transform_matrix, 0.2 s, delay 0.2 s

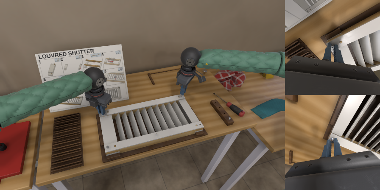R 739 -215 86, 0 0 -100, -61 79 0, 10. L 744 215 63, 0 0 -100, -68 -74 0, 10. Base. Camera 139 193 736, 68 -21 -70, -29 -96 1
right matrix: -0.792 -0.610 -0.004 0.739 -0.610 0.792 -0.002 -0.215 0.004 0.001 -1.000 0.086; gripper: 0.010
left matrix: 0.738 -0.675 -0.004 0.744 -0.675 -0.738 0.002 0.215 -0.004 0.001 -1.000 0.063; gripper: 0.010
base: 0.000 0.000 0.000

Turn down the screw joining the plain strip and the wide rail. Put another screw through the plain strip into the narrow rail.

right matrix: -0.792 -0.610 -0.003 0.739 -0.610 0.792 -0.002 -0.215 0.004 0.001 -1.000 0.086; gripper: 0.000
left matrix: 0.738 -0.675 -0.003 0.744 -0.675 -0.738 0.000 0.215 -0.002 0.002 -1.000 0.062; gripper: 0.020
